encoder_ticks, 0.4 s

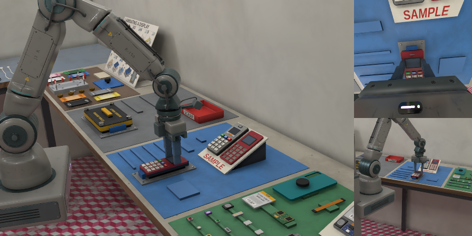R joints -2 22 -15 116 8 43 -36, 489 -82 42, 0 0 -100, 30 -95 0, 43. Torso joints 409. Base. Camera 335 -1283 631, 13 92 -36, 98 -17 -7
2022,2296,1872,3371,2140,2536,1644,43,409,0,0,2048

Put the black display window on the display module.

2021,2301,1873,3368,2141,2536,1645,48,408,0,0,2048
